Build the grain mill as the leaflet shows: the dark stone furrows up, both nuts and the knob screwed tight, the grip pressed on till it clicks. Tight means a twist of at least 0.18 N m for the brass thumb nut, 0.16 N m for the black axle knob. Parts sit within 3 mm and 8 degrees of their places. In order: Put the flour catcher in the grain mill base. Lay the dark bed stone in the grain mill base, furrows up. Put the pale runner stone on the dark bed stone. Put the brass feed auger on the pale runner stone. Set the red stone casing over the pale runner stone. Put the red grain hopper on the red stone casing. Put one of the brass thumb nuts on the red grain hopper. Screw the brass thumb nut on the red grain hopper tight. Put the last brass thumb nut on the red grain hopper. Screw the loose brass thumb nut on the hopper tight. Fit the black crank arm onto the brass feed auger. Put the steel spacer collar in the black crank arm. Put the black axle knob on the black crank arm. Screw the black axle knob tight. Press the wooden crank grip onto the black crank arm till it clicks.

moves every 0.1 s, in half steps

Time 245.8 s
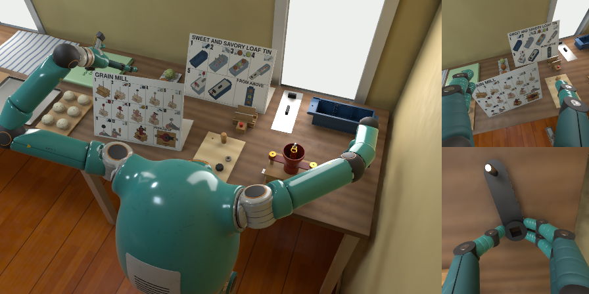C551 R626828492500600500590500457027t500477645i512521646m488521647e591748430 L404705518535561571581518445126t500575645i512426647m488426647e333713443

R500472500m500487496
R500454500
R500448500
R500462500t500517494i500488496
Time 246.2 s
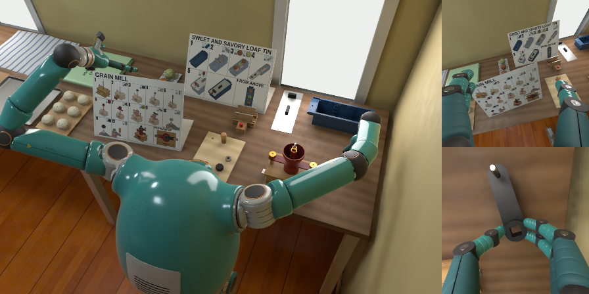C551 R626821492500600500590500457027t500477645i512521646m488521646e592744429 L404705518535561571581518445126t500575645i512426647m488426647e333713442

Rt500519493i500487495m500485495
Rt500521491i500485494m500483494
Rt500522491i500484494m500482494
R494494499500504500500
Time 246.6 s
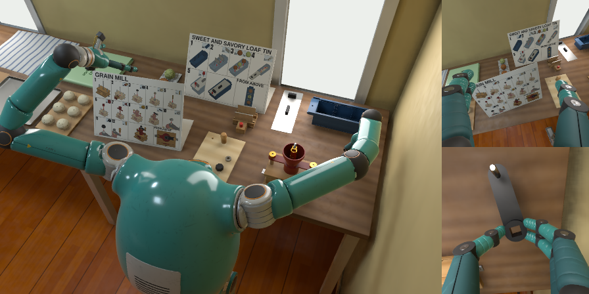C551 R626818492500600500590500457027t500477645i512520646m488521646e592743429 L404705518535561571581518445126t500575645i512426647m488426647e333713443

R471466493500526498500
R445436484498550496500e513440457
R434422479498562496500e509434455
R432422479498564496500
